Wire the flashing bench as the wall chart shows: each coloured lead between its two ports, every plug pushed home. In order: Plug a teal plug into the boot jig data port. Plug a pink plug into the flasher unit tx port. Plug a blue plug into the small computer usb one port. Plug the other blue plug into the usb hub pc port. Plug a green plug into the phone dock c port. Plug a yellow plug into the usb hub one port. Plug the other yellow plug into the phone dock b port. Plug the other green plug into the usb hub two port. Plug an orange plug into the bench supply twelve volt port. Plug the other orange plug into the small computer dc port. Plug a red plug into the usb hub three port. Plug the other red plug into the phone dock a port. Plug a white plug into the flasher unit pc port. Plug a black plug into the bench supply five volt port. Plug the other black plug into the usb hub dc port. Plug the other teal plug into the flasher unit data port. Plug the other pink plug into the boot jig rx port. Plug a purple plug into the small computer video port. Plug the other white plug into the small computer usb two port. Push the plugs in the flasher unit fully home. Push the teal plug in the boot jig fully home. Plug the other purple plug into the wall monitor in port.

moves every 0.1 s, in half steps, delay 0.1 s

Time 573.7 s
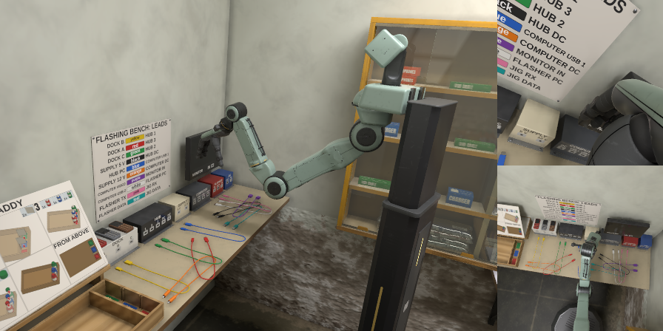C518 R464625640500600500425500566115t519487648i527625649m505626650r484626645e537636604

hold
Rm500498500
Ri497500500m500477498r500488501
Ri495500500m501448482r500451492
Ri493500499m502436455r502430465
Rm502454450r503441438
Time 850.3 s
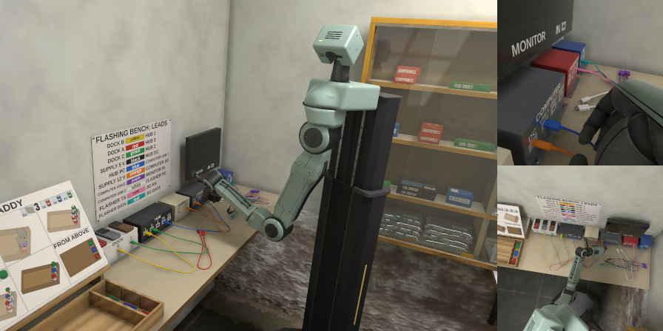C518 R459687661460587529551494586005t522539629i524574630m508552590r487548580e538668572

R513508377494520500500
R514508379493522498500
R512506380493522498500
R513512381494520500500
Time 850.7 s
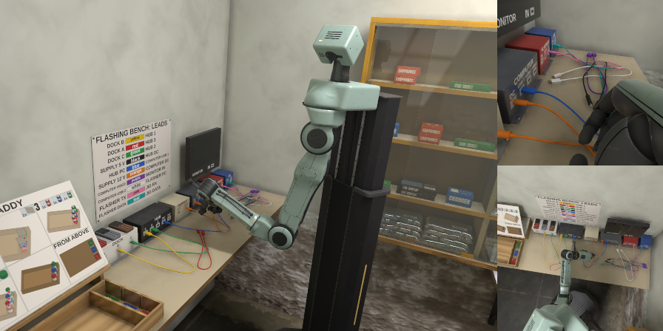C518 R463688635466588533564497577005t522539629i524574630m508552590r487548580e542670563

R511534398494520500500
R510552422493520498500
R506540457493512498500
R500516485496504499500
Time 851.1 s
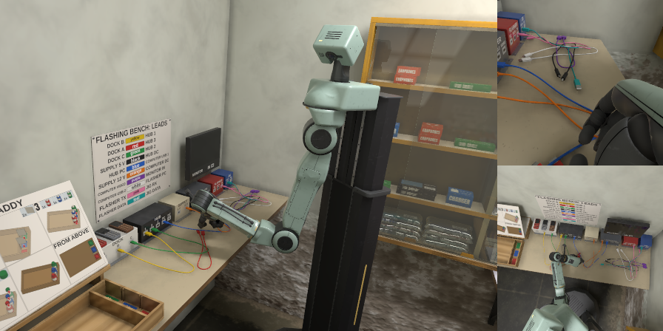C518 R466695613471589535575499566005t522539629i524574630m508552590r487548580e544671559

hold
hold
hold
hold
hold
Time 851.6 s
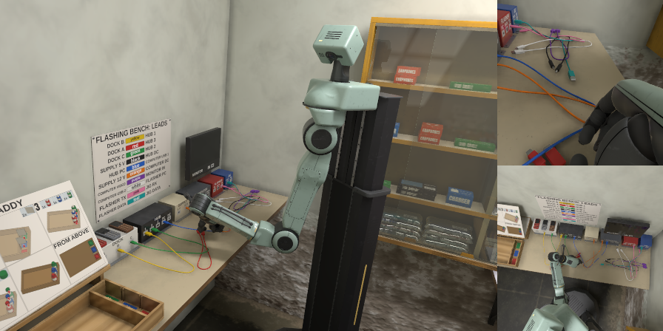C518 R467697611472590534576500565005t522539629i524574630m508552590r487548580e544671559

R499500498
hold
hold
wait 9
R488516510497500505500
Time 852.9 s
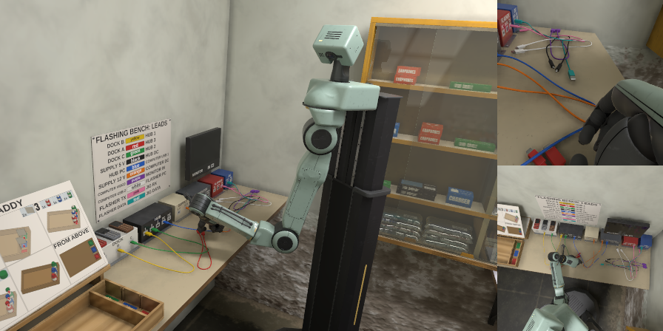C518 R466697611472590534576500565005t522539629i524574630m508552590r487548580e544671559

R479532519494500508500
R484534515493500506500
R493526506
R500516500
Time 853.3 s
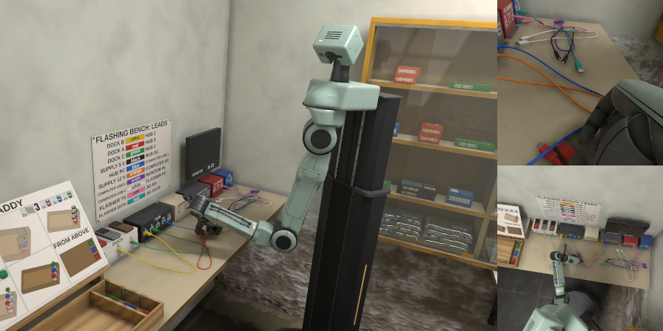C518 R463702613468590530576505564005t522539629i524574630m508552590r487548580e543671560

R502508499
R509504502
R518504503
R520502504
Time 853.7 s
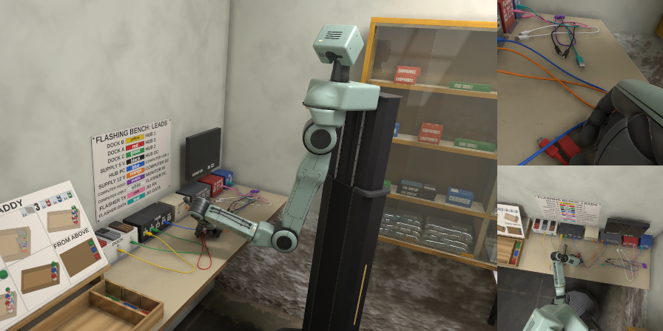C518 R464705613468590530576505565005t522539629i524574630m508552590r487548580e544671559

R519502507
R519502507
R517502507
R510500505
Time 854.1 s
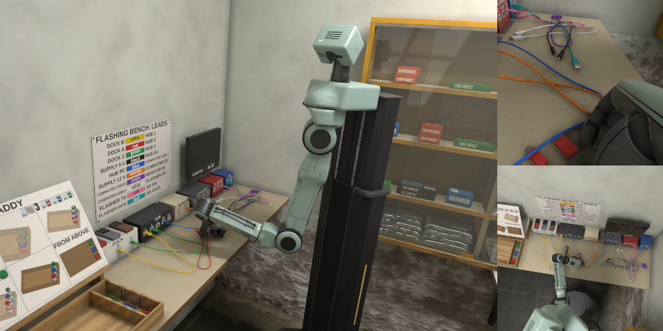C518 R468705615468590530576506565005t522538629i524574630m508552590r487548580e548671559

hold
hold
hold
hold
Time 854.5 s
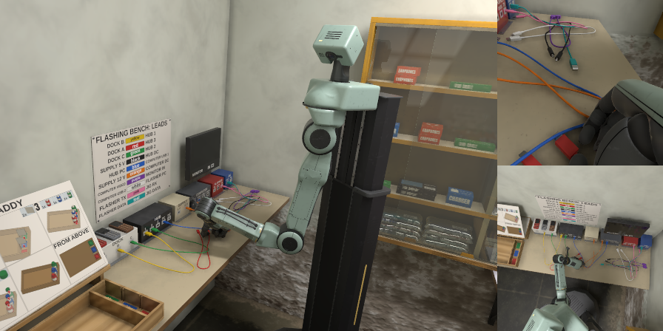C518 R469705616468590530576506565005t522538629i524574630m508552590r487548580e549672559

R499496498t500499500i500502501
R496492495t500497500i500503501
R495492491i500503500
R495494489502504499500
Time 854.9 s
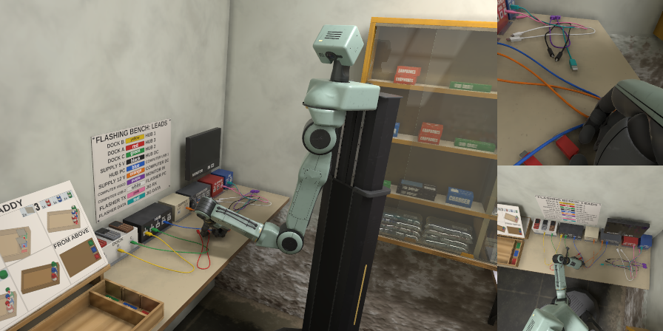C518 R469705615468590530576506565007t522538629i524575631m508552590r487548580e549672559

hold
R498500499500500500500
hold
hold
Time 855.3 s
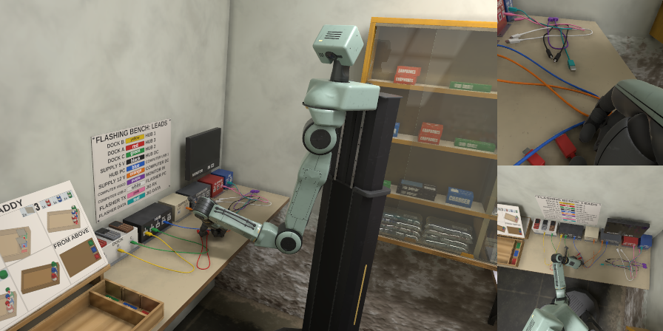C518 R468704614469590531577505563010t522536629i524577630m508552590r487548580e548671559

R502510499
R501518498
hold
R499506498i499500501
